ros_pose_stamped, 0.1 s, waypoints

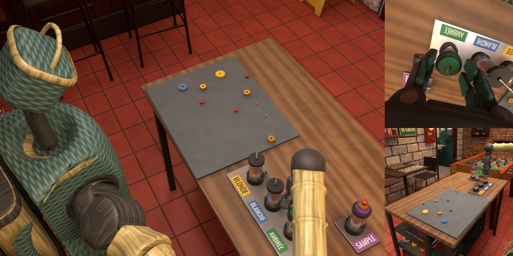R 525 -443 988, 0 0 -100, 24 97 0, 56. Base. Camera -52 -791 2124, 37 54 -76, 77 -63 -7
pose: {position: {x: 0.5246, y: -0.4428, z: 0.9880}, orientation: {x: 0.121, y: 0.993, z: 0.001, w: 0.001}}
gripper: {position: 0.0559}
base: {forward: 0.0000, left: 0.0000, turn_left: 0.000}

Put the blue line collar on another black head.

pose: {position: {x: 0.5247, y: -0.4435, z: 0.9976}, orientation: {x: 0.120, y: 0.993, z: 0.004, w: 0.001}}
base: {forward: 0.0000, left: 0.0001, turn_left: -0.001}
